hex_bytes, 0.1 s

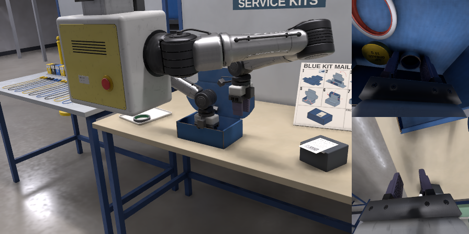R 219 437 1264, 0 100 0, 64 0 77, 39. L 95 599 1408, 0 100 0, 78 0 -63, 51. Base. Camera 1416, -2 33 94, 100 7 0

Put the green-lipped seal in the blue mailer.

80080080080080080094B8017FF773800800800751800800800
